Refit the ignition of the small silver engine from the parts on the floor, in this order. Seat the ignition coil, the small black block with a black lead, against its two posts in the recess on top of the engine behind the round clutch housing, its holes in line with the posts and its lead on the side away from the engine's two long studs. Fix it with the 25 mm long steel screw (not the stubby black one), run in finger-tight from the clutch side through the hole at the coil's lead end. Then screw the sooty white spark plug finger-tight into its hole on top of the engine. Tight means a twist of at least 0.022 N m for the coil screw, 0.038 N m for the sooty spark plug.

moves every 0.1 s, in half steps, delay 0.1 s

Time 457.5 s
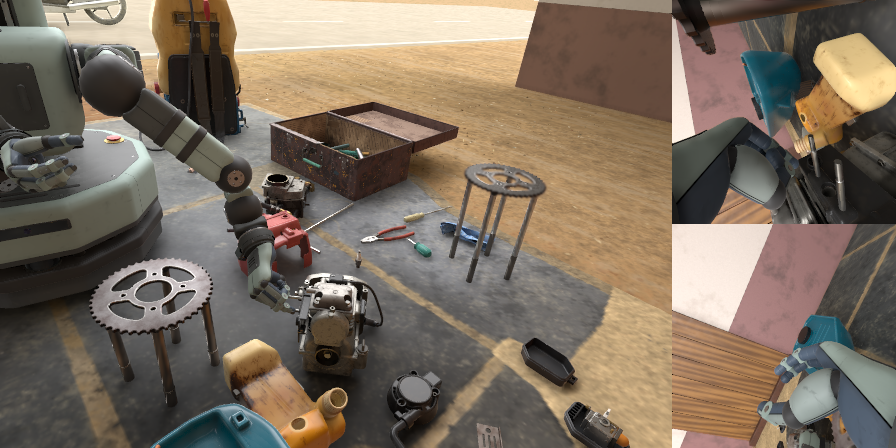C530 R412556383596471500511535407034t513516605i519563605m506562605r491534555e322587373 L486626388576561478527500596000t518462568i514460605m505463562r492466556e415541417

L518512499
L524510497500498500500
L528506500502494500500
L534506500502488498500
R500500500 L538506498502484498500i499497501
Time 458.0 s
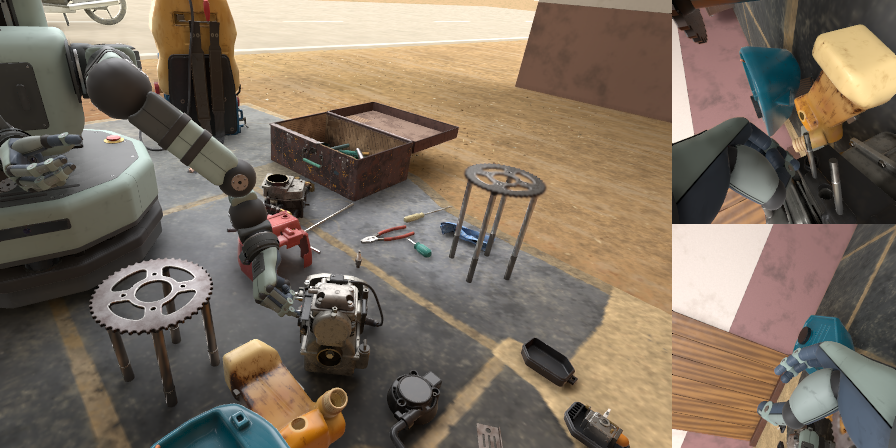C530 R411556383596471500511535407034t513516605i519563605m506562605r491534555e322587373 L489627386576562479525501597000t518463568i515463604m505463562r492466556e417542418

R500500500 L542508500502482500500
L544508503502480498500i499496501
L542510504502478498500i499496501
L536506502502480500500i500498501
L536506508502482498500
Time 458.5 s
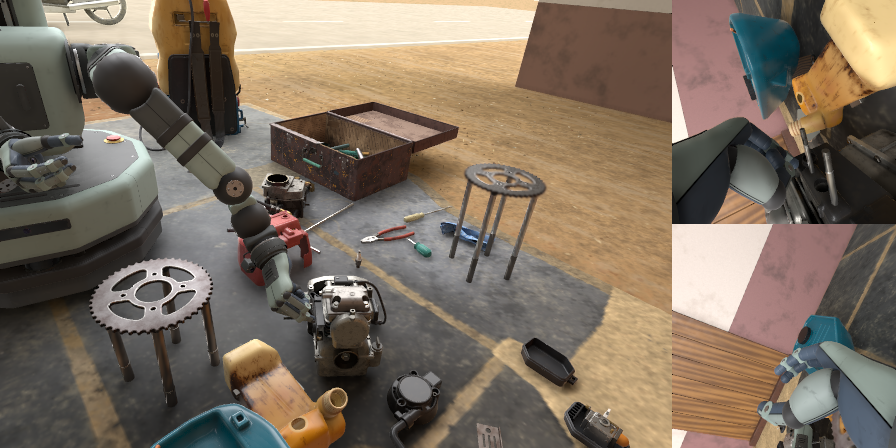C530 R412556383596471500511535407034t513516605i519563605m506562605r491534555e322587373 L496627384578562491510501599000t518463568i515461604m505463562r492466556e420540419

L533508510502484498500i499496501
hold
hold
hold
hold
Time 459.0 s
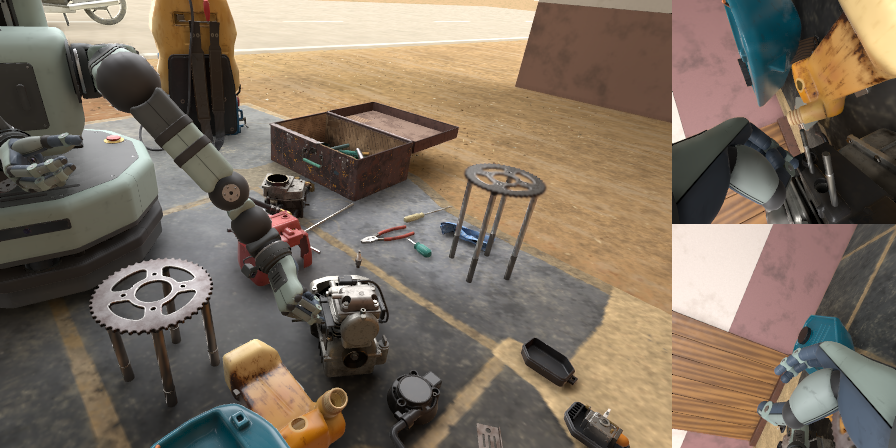C530 R412556383596471500511535407034t513516605i519563605m506562605r491534555e322587373 L499627383579562497503501600000t518463568i514459605m505463562r492466556e420541419

L515504513
hold
R500498502
hold
Li500501500
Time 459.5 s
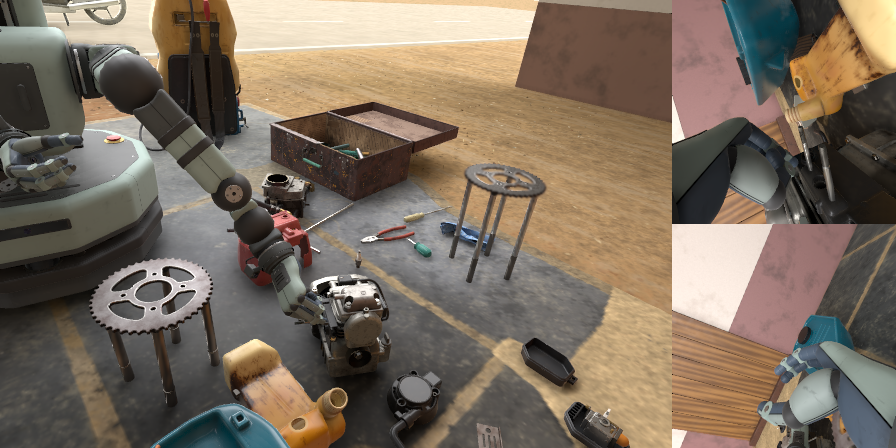C530 R412556383596471500511536407034t513516605i519563605m506562605r491534555e322587373 L501627384579561498502501600000t518463568i514457605m505463562r492466556e421541420

L506504508
hold
Li500502499
Li501503499
hold
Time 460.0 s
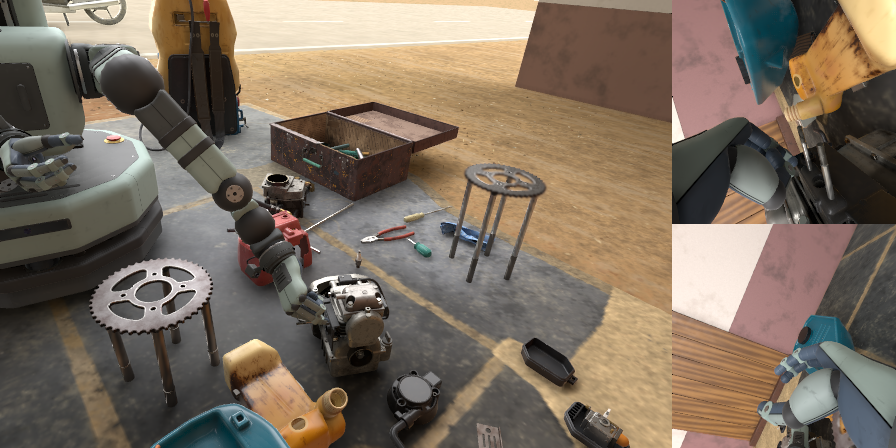C530 R412556383596471500511535407034t513516605i519563605m506562605r491534555e322587373 L501627384579561498502501600000t518463568i514456606m505463562r492466556e421541420

Li501506498
Li501506497
Li501506498
Li500503499
L504500504500496500500i500501500
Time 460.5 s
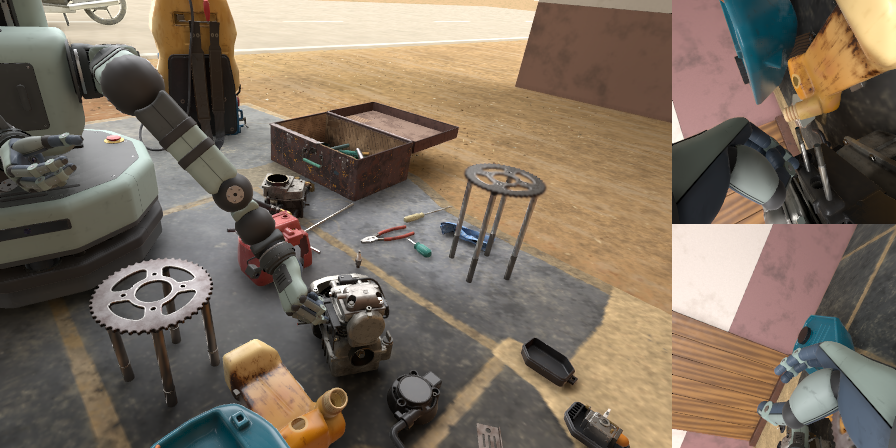C530 R412556383596471500511535407034t513516605i519563605m506562605r491534555e322587373 L501628384579561498502500600000t518463568i515461604m505463562r492466556e421541420

L512500505500492500500i500502499
L522500505500486500500
L529498510500482500500
L537498514502478498500
R498500500 L541502516502478498500i500499501
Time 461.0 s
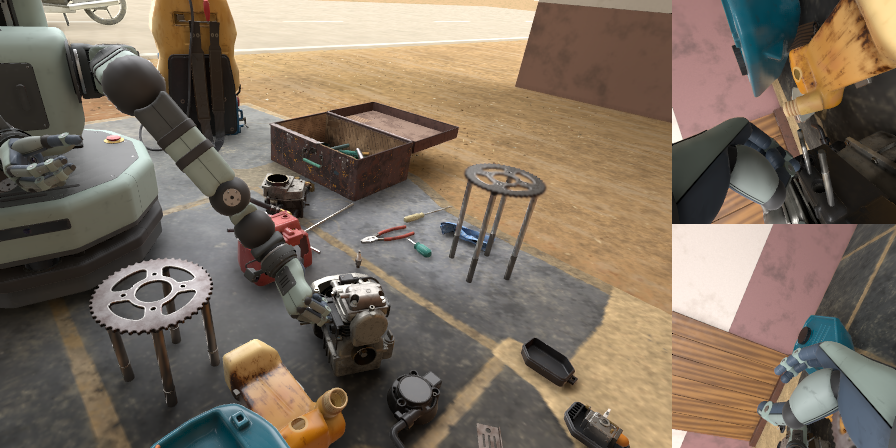C530 R412556383596471500511535407034t513516605i519563605m506562605r491534555e322586373 L504627384578562506492501600000t518463568i515465602m505463562r492466556e422542420

R500500502 L541508522502478500500i499497502
L540512528502476500500
L539506524500478500500i499497501
R498500500 L537506524502478500500
L538510528504476500500
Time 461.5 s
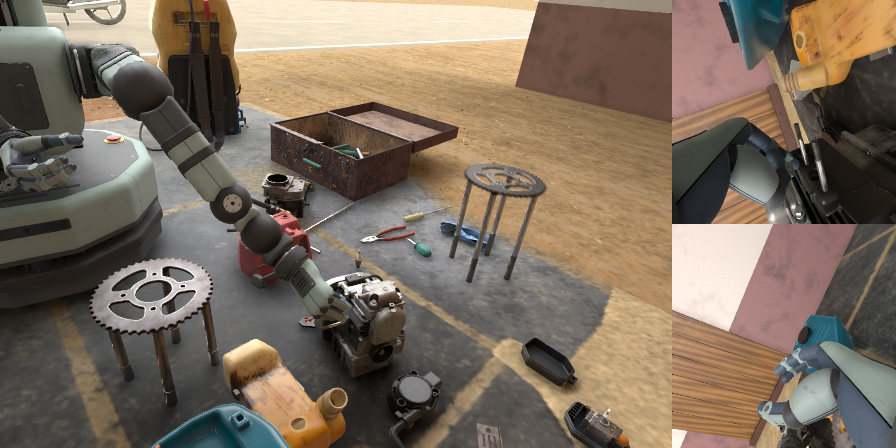C530 R412556383596471500511535407034t513516605i519563605m506562605r491534555e322587373 L512626386576562520474502596000t518463568i514459605m505463562r492466556e425545422

L536506530502476500500
L534510532502478500500
L521512523504482500500
L498504500500488500500
L481502485i501504499
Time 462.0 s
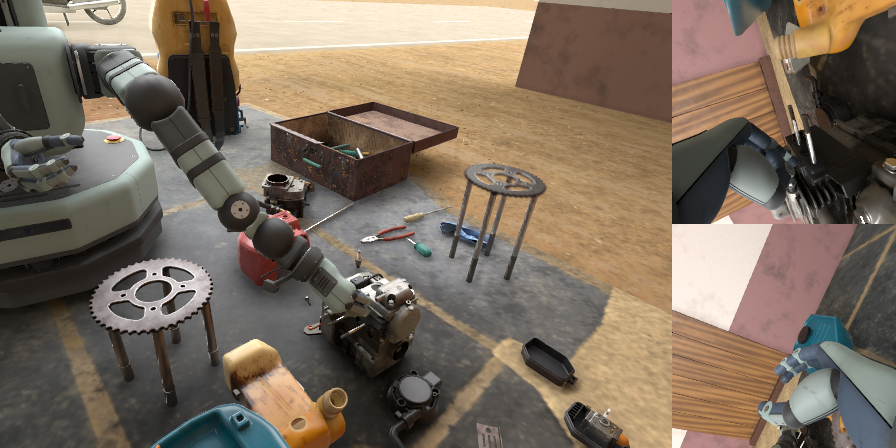C530 R412556383596471501511535407034t513516605i519563605m506562605r491534555e322587373 L518626390572561533457501590000t518463568i514457606m505463562r492466556e427550423

R498498500 L469492478i501504499
L467468486i501504499
L474450499i500502499
L480450505500500500500i499500500
L487466509
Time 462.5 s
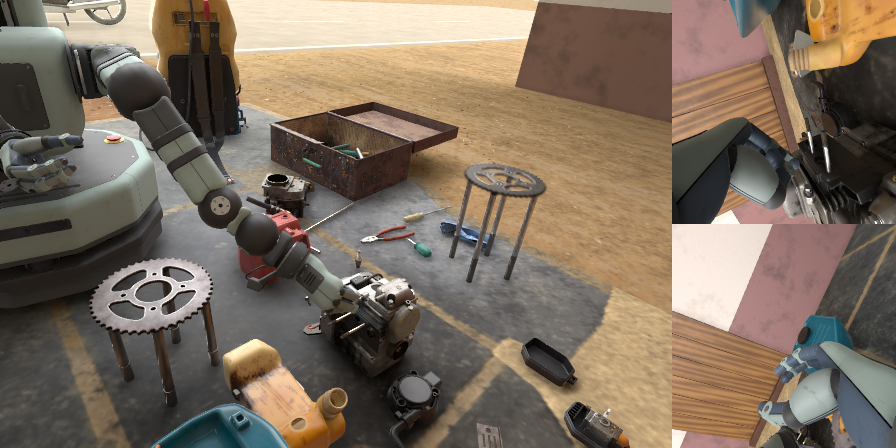C530 R412556383596471500511535407034t513516605i519563605m506562605r491534555e322587373 L511620387571561534456501590000t518463568i515462604m505463562r492466556e421540420

L494480504i500498501
hold
hold
L500498502496494500500
L500496504490490499500
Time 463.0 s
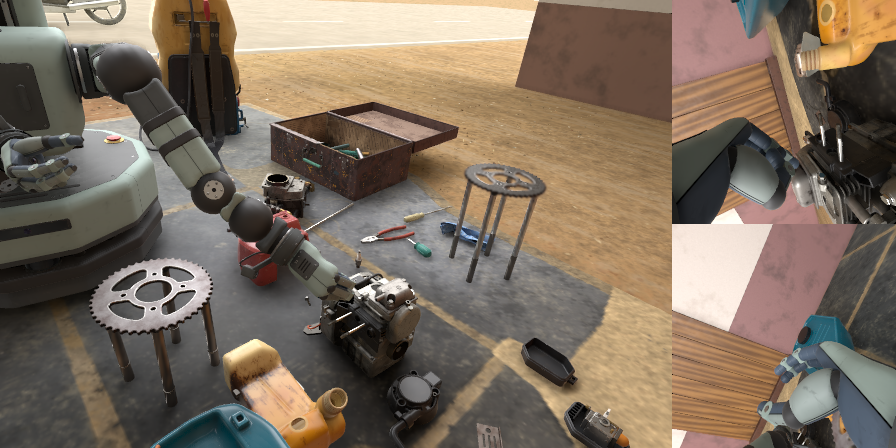C530 R412556383596471500511535407034t513516605i519563605m506562605r491534555e322586373 L510616388571561534456501590000t518463568i515460605m505463562r492466556e421537420

L498496506484484501500
L498494508480478501500
L498492508478474501500
L496492508476472501500
L496492508476472499500
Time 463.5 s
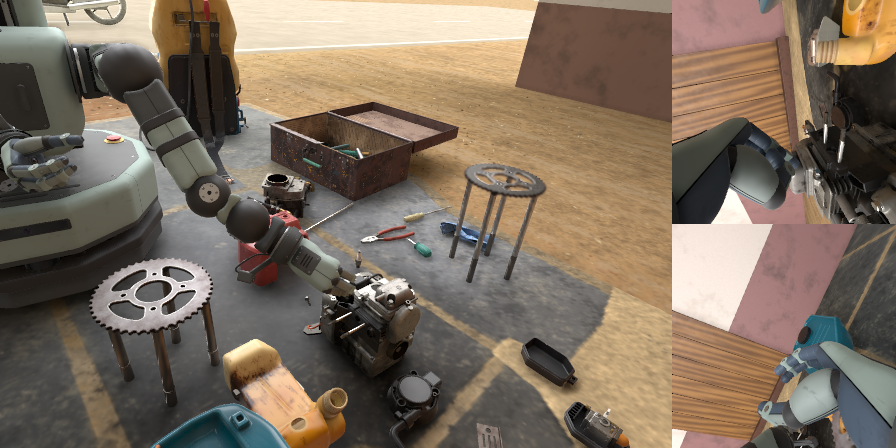C530 R412556383596471500511535407034t513516605i519563605m506562605r491534555e322586373 L509616389564567536441513580000t518463568i515460605m505463562r492466556e421537420

R498498500 L495494510476474499500
L495494510476474501500
L498492508476474501500
L498494508476474501500
L495494510476472501500
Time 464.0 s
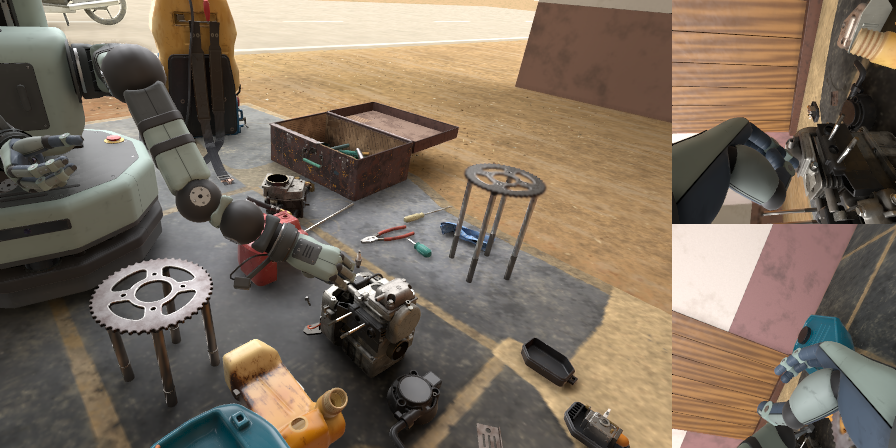C530 R412556383596471500511535407034t513516605i519563605m506562605r491534555e322586373 L508615392554577535422530555000t518463568i515460605m505463562r492466556e422538421

L495494510476472501500
L497494510476474499500
L497494510476474499500
L497494512476474501500
L497500516476474501500
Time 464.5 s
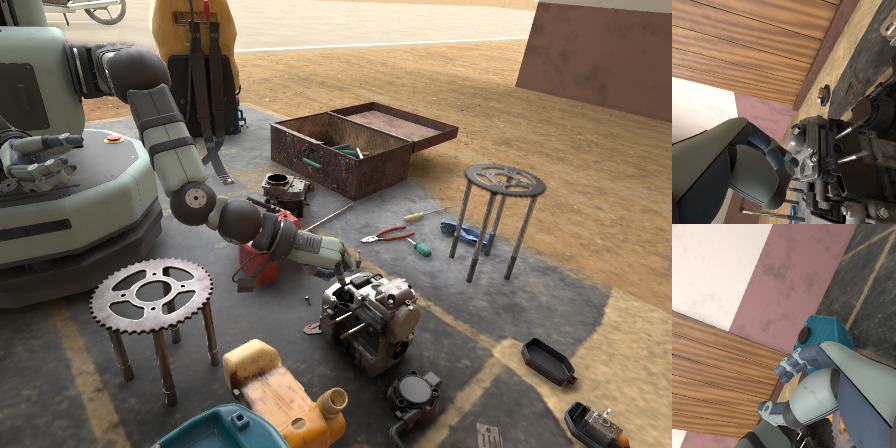C530 R412556383596471500511535407034t513516605i519563605m506562605r491534555e322586373 L507614394545585529411539524000t518463568i515460605m505463562r492466556e424539422

L497506518476472501500
L499514522478472501500
L499518526478474501500
L499520526476474501500
L498518528476474499500
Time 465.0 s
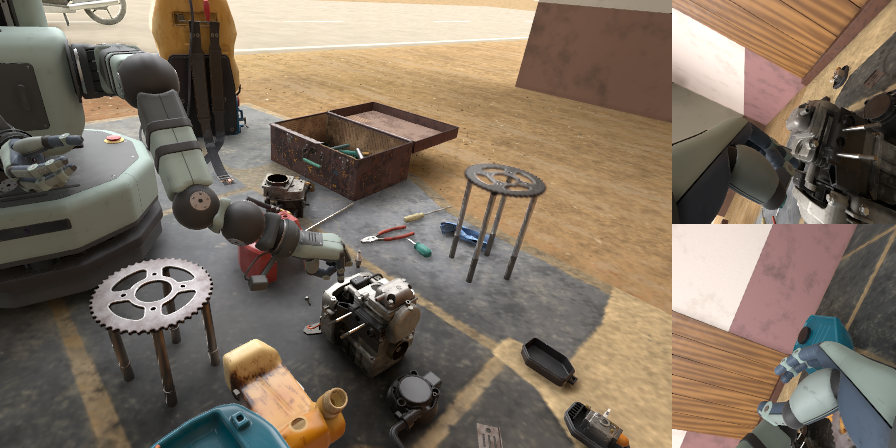C530 R412556383596471500511535407034t513516605i519563605m506562605r491534555e322586373 L507618400537591520409540492000t518463568i515460605m505463562r492466556e427541424

L499518526476474499500
L499518526478476501500
L499518518484482501500
L499518514490486499500
L500518508494492500500
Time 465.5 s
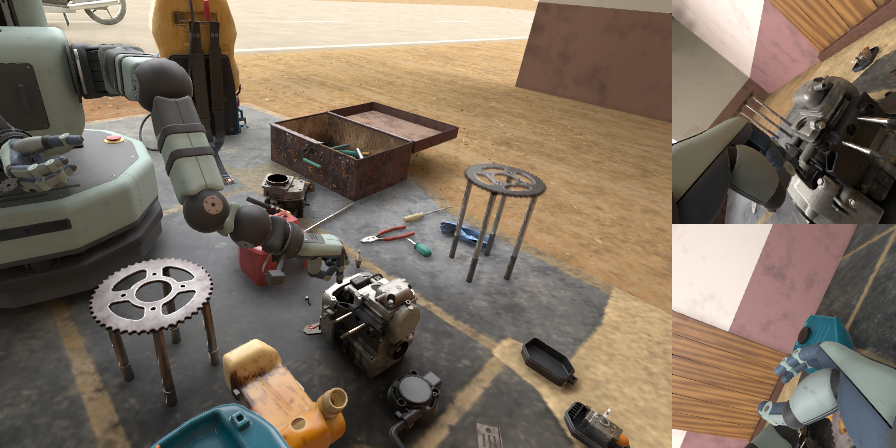C530 R412556383596471500511535407034t513516605i519563605m506562605r491534555e322586373 L507623405534594510413535465000t518463568i515460605m505463562r492466556e431544426

L500518502
L500520500
L500518500
L500510500
hold
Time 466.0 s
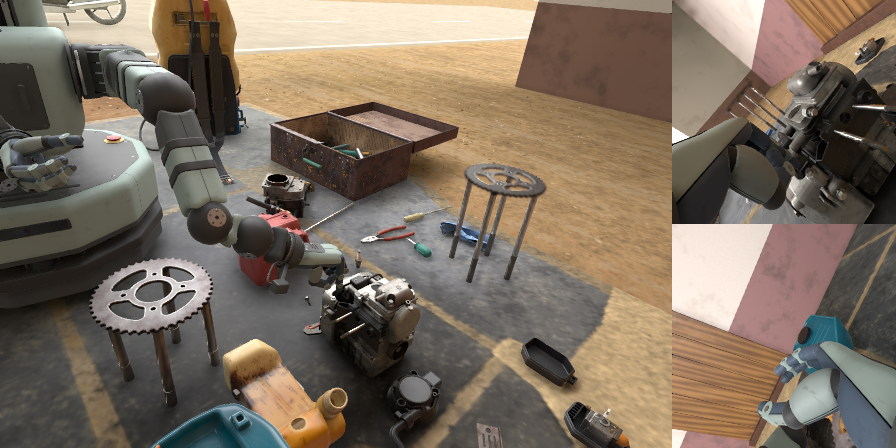C530 R412556383596471500511535407034t513516605i519563605m506562605r491534555e322586373 L507629406534594509414535462000t518463568i515460605m505463562r492466556e431549426

hold
hold
L498504502
L498510500
L500512500
L500510500
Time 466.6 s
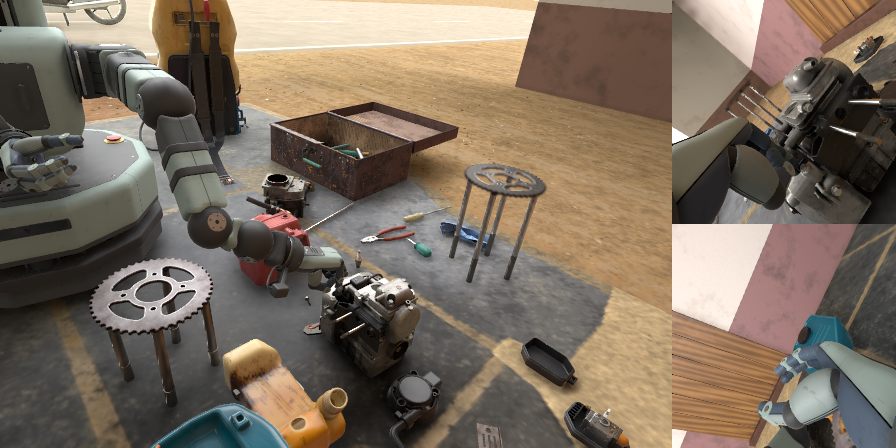C530 R412556383596471500511535407034t513516605i519563605m506562605r491534555e322586373 L507631406534594509414535463000t518463568i515460605m505463562r492466556e431551426

L500510500
L498512500
hold
hold
L500498502
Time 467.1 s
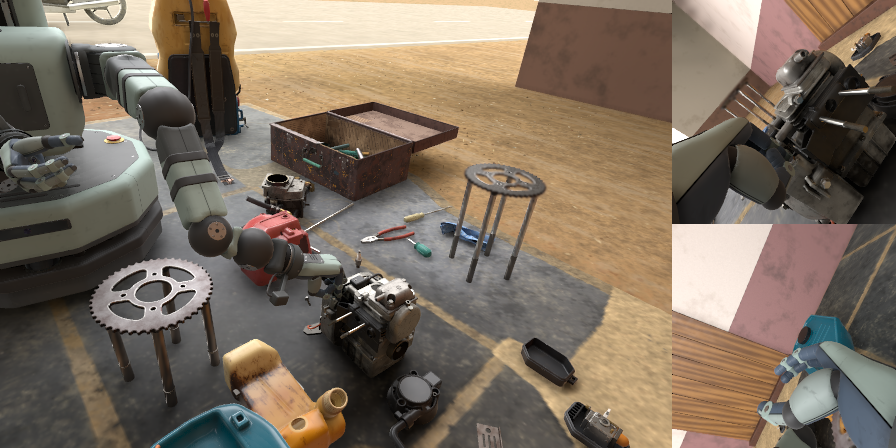C530 R412556383596471500511535407034t513516605i519563605m506562605r491534555e322586373 L507634406534594509414535463000t518463568i515460605m505463562r492466556e430554425

hold
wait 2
L494498504498502500500
L488498507498504502500
L488496507500504502500
L488496507500504502500
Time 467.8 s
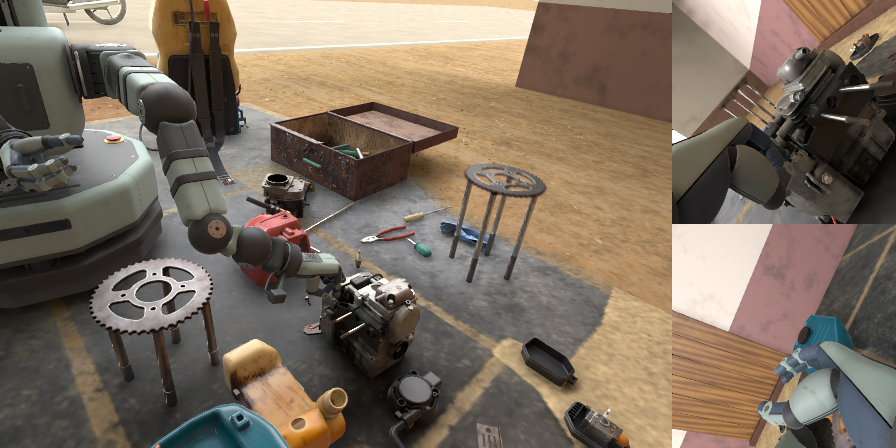C530 R412556383596471500511535407034t513516605i519563605m506562605r491534555e322586373 L505634407533594508413534464000t518463568i515459605m505463562r492466556e431550426

L485498509500504502500
R498498502 L483498511500504502500i500503499
hold
Li499505498
Li500506498
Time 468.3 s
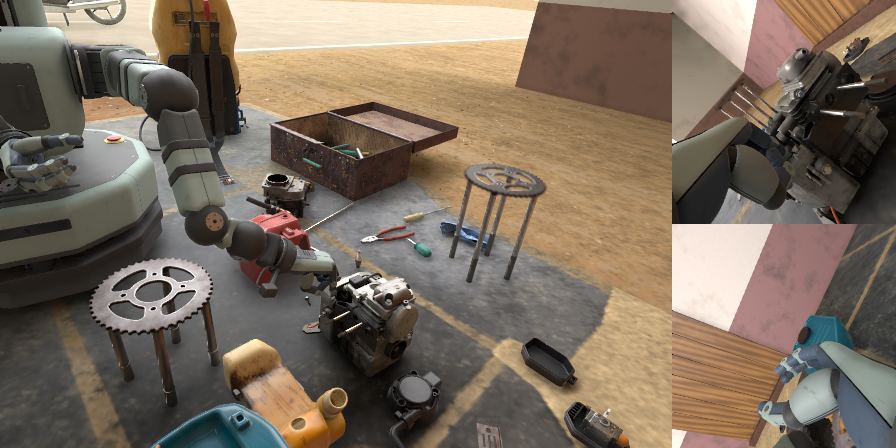C530 R412556383596471500511535407034t513516605i519563605m506562605r491534555e322586373 L503634407532594506411532467000t518463568i514454606m505463562r492466556e432547427

L496498506i500506498
Li501507498
Li501508498
hold
Li501509497
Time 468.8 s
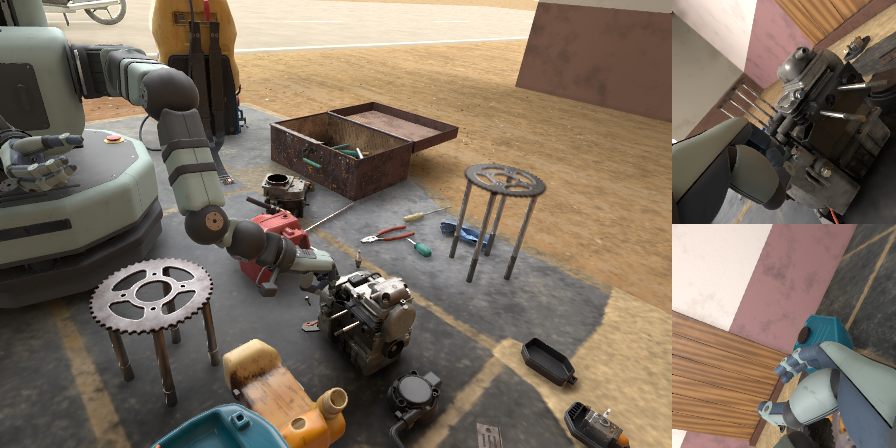C530 R412556383596471500511535407034t513516605i519563605m506562605r491534555e322586373 L503634408532594506411532467000t518463568i514456606m505463562r492466556e432546427

L496498502i501509497
Li501509497
Li501509497
Li501509497
hold
hold
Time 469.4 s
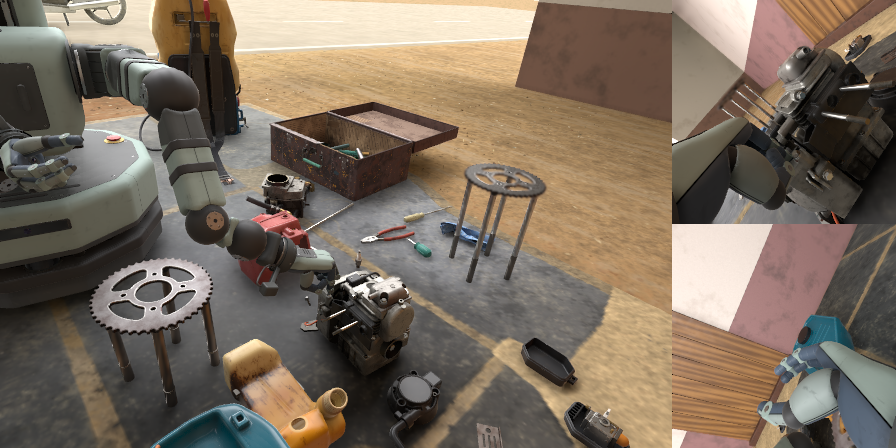C530 R412556383596471500511535407034t513516605i519563605m506562605r491534555e322586373 L503634409532594506411532467000t518463568i514460604m505463562r492466556e432546427

hold
Li501507497
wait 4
L496498500
L492498504500498500500
L488498507500494500500
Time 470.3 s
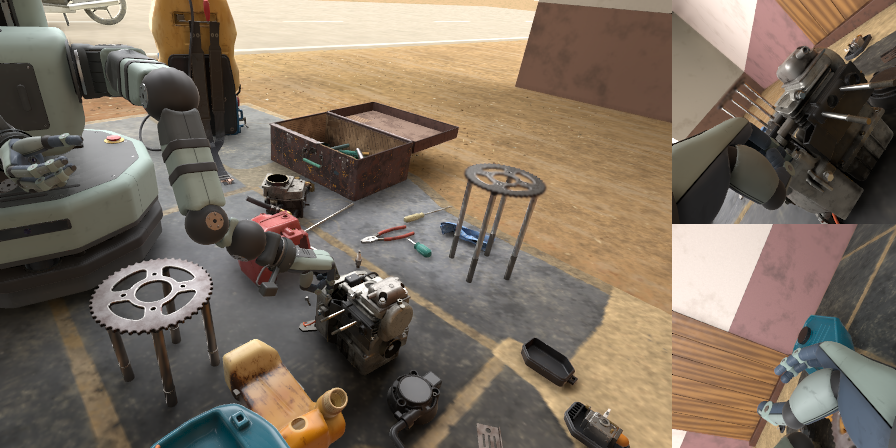C530 R412556383596471500511535407034t513516605i519563605m506562605r491534555e322586373 L502634409532594506412532466000t518463568i515462604m505463562r492466556e432546427

L485498509500492500500
L485498513500490500500i501506498
L483498515502490500500
L483500517502492502500i501506498
L481500519502492502500
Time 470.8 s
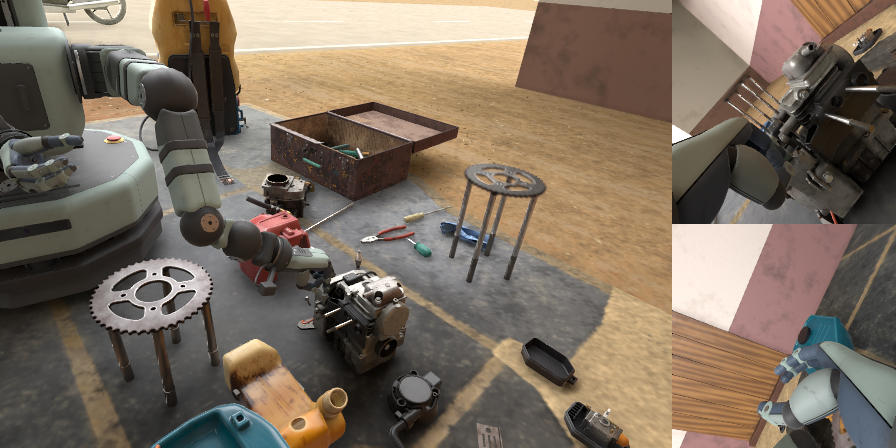C530 R412556383596471500511535407034t513516605i519563605m506562605r491534555e322586373 L500634410532594508414533460000t518463568i515459605m505463562r492466556e432546426

L481500521502490500500
L487498519502490500500
L493496516502492502500
L499490514i500505498
L503480510
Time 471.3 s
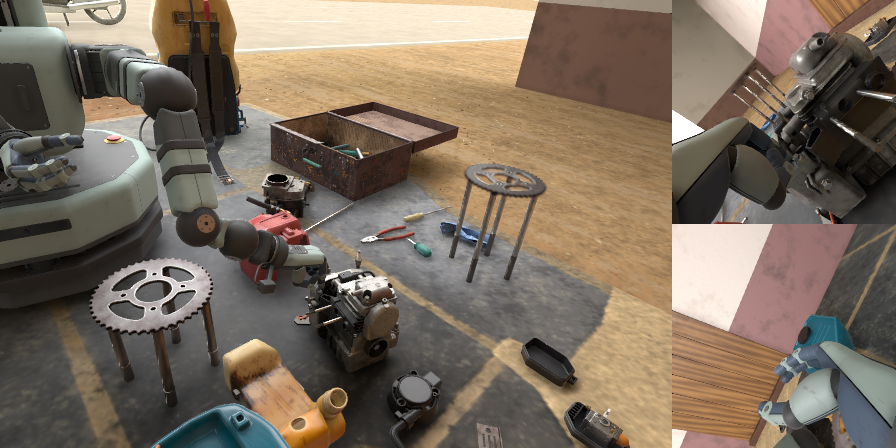C530 R412556383596471500511535407034t513516605i519563605m506562605r491534555e322586373 L498633413531595510417532455000t518463568i515462604m505463562r492466556e432546427

L504460508
L502448506i500503499
L502450504
L502458502i500499500
L500474502i500498501
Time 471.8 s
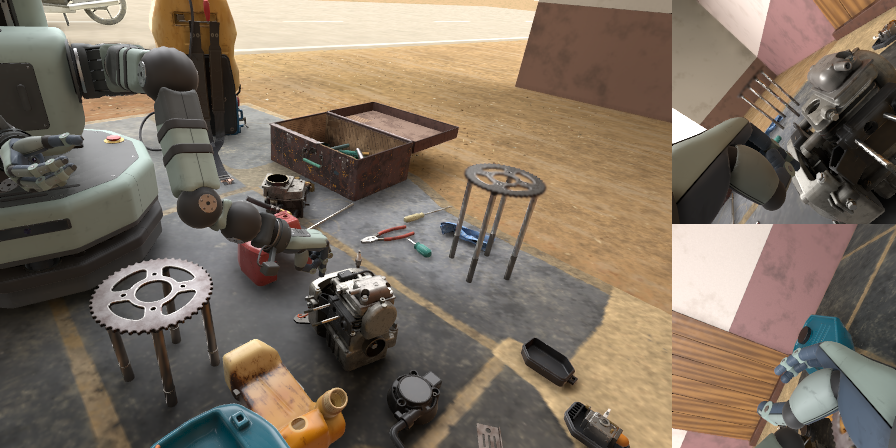C530 R412556383596471500511535407034t513516605i519563605m506562605r491534555e322586373 L499623414531595510417532455000t518463568i515464603m505463562r492466556e432536429

R498498502 Li499497501
Li499496501
hold
hold
Lt499500506i499491502
Lt498506523i498475504
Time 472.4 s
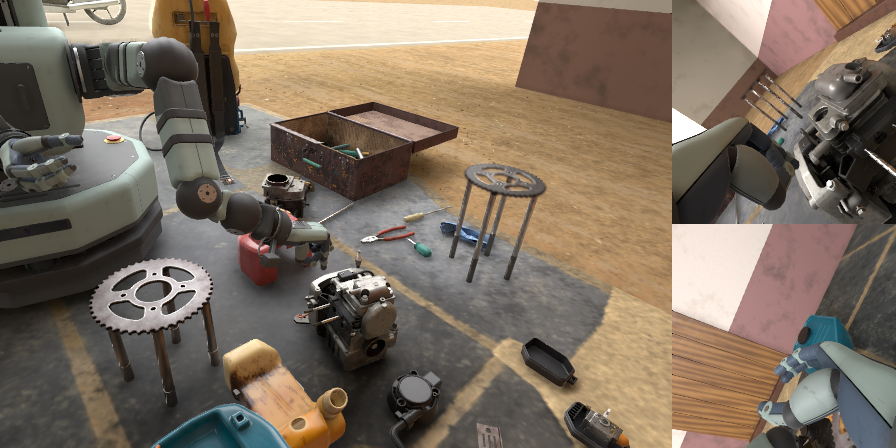C530 R412556383596471500511535407034t513516605i519563605m506562605r491534555e322586373 L499621414531595510417532455000t518463568i515461604m505463562r492466556e432535429

Lt496526536i497463503
Lt496545529i499457498
Lt497542514i500468496
Lt499525501
Lt499511498
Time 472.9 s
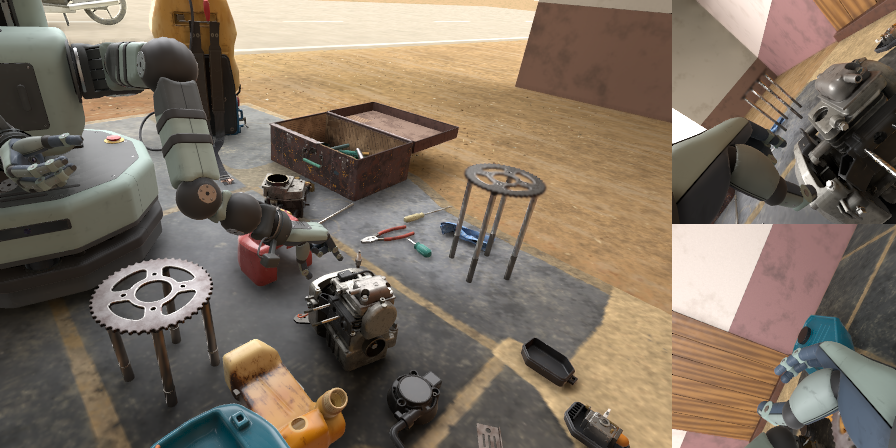C530 R412556383596471500511535407034t513516605i519563605m506562605r491534555e322586373 L499621414531595510417532455053t513504605i513415605m505463562r492466556e432535429

hold
Lt500495501i500501501
L504496504494500500500t500493501i500504501
L508496506488502499500
L511494511480504501500i500505501
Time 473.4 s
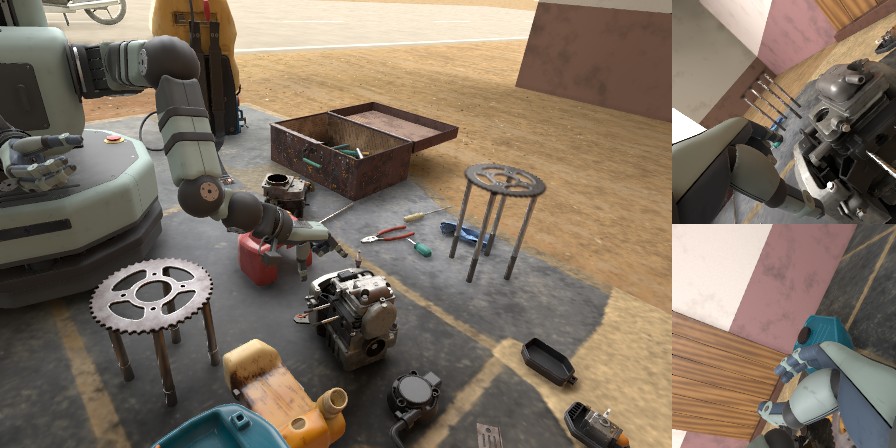C530 R412556383596471500511535407034t513516605i519563605m506562605r491534555e322586373 L500621414531595506417530454051t513504604i513417606m505463562r492466556e434534431

L515494513472506502500t500490502i500508502m500500499r500500499
L517492513468508502500t500499500i500497499m501500500r500500499
L519494515466508500500t500499500i500497499r501500500
L519494515466506500500t500489500i500507501m500500499r500500499
L517498515468506502500t501474499i501522501m500500497r500500497
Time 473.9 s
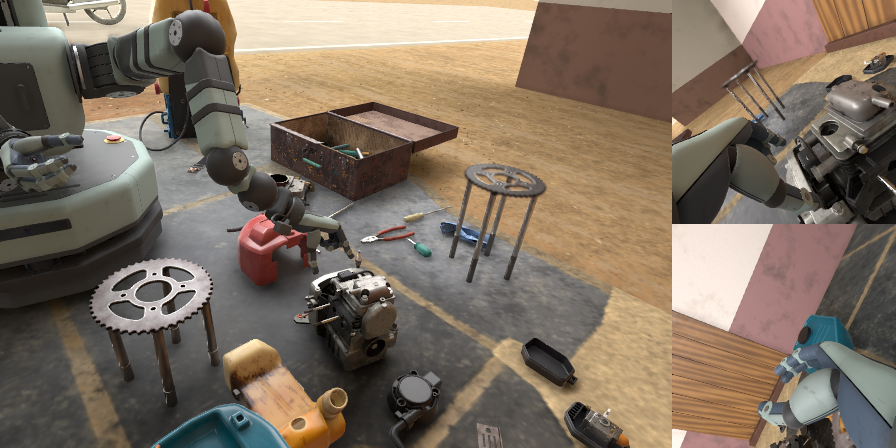C530 R412556383596471500511535407034t513516605i519563605m506562605r491534555e322586373 L505620417529593476413515452043t513498605i513423607m506463562r492466555e443525446

L515504511472506502500t500505499i500493498m499500500r500500501
L516510507478504501500t500511500i500488498m500500501
L514514503484504499500t499518499i499482497m500500502r500500502
L510516501490504499500
L506508500494502502500
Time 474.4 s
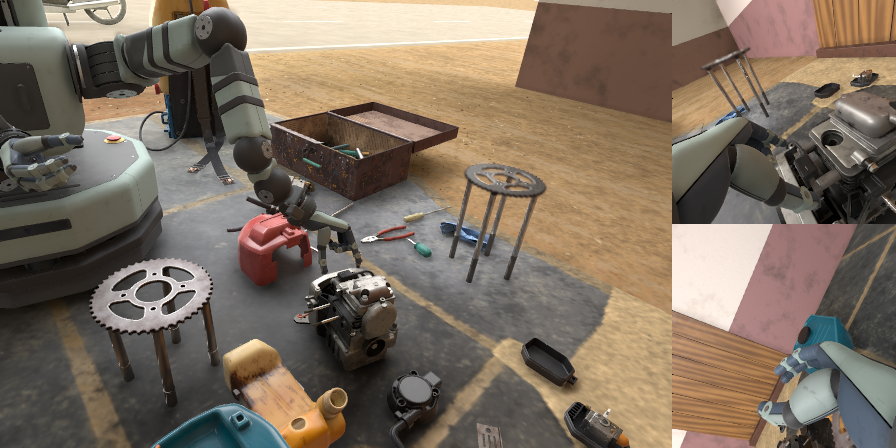C530 R412556383596471500511535407034t513516605i519563605m506562605r491534555e322586373 L509623418526587458411504454047t513502605i513422607m505463562r492466555e449526456

hold
hold
hold
L502506498498500502500
L504514496498500504500
L504518496498500506500
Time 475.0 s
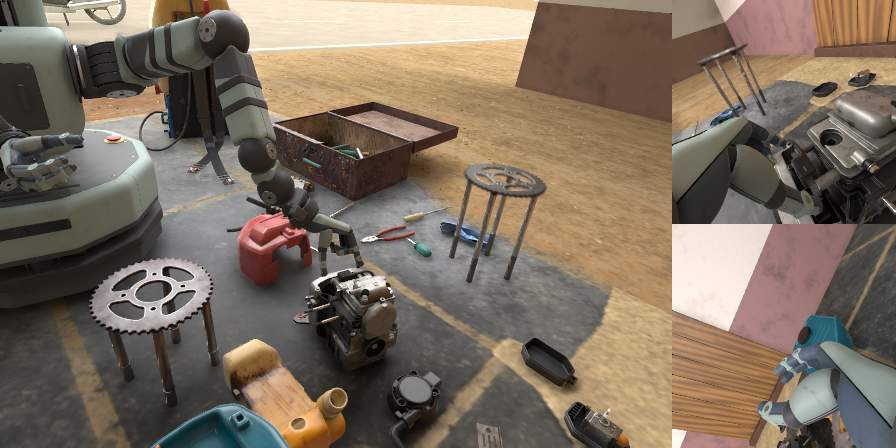C530 R412556383596471500511535407034t513516605i519563605m506562605r491534555e322586373 L510624418525586456411502454048t512503604i513422607m505463562r492466555e449528456

L504516496498500506500
L502514496
L500510498498500500500
hold
hold
